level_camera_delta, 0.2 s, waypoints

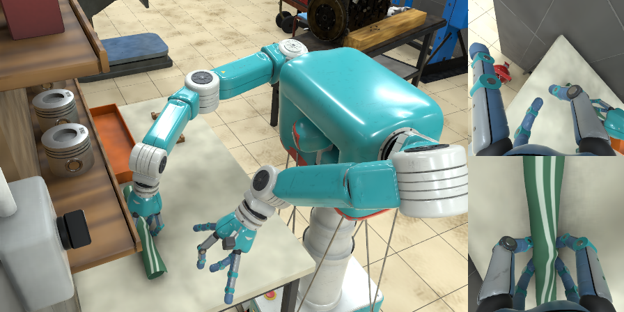R -223 799 746, -17 98 -5, 91 13 -40, 37, tips 0 -27 123, 24 0 121, 0 24 121, -26 0 123. L -45 694 551, -59 77 -24, -72 -64 -28, 17, tips 0 15 123, 95 0 109, 0 -16 123, -96 0 109. Base. Camera 814, 1 60 80, 100 -1 0

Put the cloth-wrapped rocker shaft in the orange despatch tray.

R502496501500500500485t500532480i460500473m500460472r544500468 L500500500500500500499t500500500i501500498m500500500r500500500 B500500500
